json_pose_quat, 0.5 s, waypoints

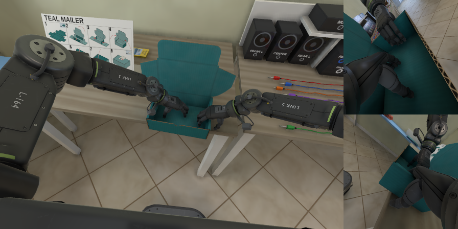R 471 -111 825, -6 16 -98, 13 98 15, 55, tips 13 6 104, 18 74 106, 4 74 105, -10 72 102, -23 82 89. L 517 29 813, 1 0 -100, -18 98 -1, 77, tips 12 6 104, 17 -84 105, 3 -84 103, -11 -84 102, -23 -84 88. Base. Head 5 55. Camera 121 6 1398, 57 5 -82, 9 -100 0
{"right": {"position": [0.471, -0.111, 0.825], "rotation": [0.037, -0.060, -0.994, -0.079], "gripper": 0.055, "thumb": [0.013, 0.006, 0.104], "index": [0.018, 0.074, 0.106], "middle": [0.004, 0.074, 0.105], "ring": [-0.010, 0.072, 0.102], "little": [-0.023, 0.082, 0.089]}, "left": {"position": [0.517, 0.029, 0.813], "rotation": [0.006, -0.090, 0.996, -0.002], "gripper": 0.077, "thumb": [0.012, 0.006, 0.104], "index": [0.017, -0.084, 0.105], "middle": [0.003, -0.084, 0.103], "ring": [-0.011, -0.084, 0.102], "little": [-0.023, -0.084, 0.088]}, "base": [0.000, 0.000, 0.000], "head": [0.091, 0.968]}

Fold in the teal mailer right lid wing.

{"right": {"position": [0.473, -0.112, 0.847], "rotation": [0.037, -0.061, -0.994, -0.081], "gripper": 0.063, "thumb": [0.013, 0.002, 0.104], "index": [0.018, 0.078, 0.106], "middle": [0.004, 0.078, 0.105], "ring": [-0.010, 0.077, 0.102], "little": [-0.022, 0.080, 0.090]}, "left": {"position": [0.514, 0.032, 0.797], "rotation": [0.001, -0.086, 0.996, 0.003], "gripper": 0.075, "thumb": [0.013, 0.004, 0.105], "index": [0.017, -0.083, 0.106], "middle": [0.004, -0.084, 0.105], "ring": [-0.011, -0.085, 0.102], "little": [-0.023, -0.085, 0.088]}}
